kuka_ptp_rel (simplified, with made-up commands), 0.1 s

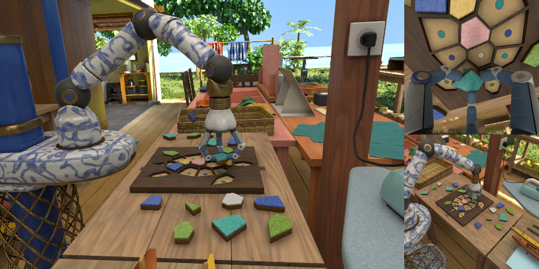R joints -17 47 -49 91 39 60 -79, 552 -131 48, 0 0 -100, 80 60 0, 37, tips 0 -27 133, 22 13 132, -23 13 132. Torso joints 506. Base. Camera 579 -893 348, -10 95 -28, 99 9 -4

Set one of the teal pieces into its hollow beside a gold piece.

PTP_REL {A1 0.54, A2 0.35, A3 0.31, A4 -0.25, A5 0.00, A6 0.03, A7 -0.56}
GRIP(21.9)
